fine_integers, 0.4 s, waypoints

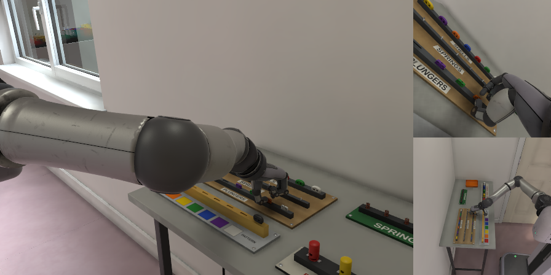R 556 -226 801, 10 0 -100, 99 -4 10, 4, tips 15 27 90, 15 51 92, 6 37 62, -8 34 55. Base. Camera 8 -771 1265, 54 75 -38, 80 -60 -5
55577,-22613,80068,22172,21301,1111,395,1467,2747,9023,1518,5120,9167,557,3685,6230,-840,3386,5511,0,0,0

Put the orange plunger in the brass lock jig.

55611,-22582,79591,22172,21298,1121,332,1463,2955,9023,1517,4923,9169,555,3690,6245,-838,3385,5521,-9,-7,0
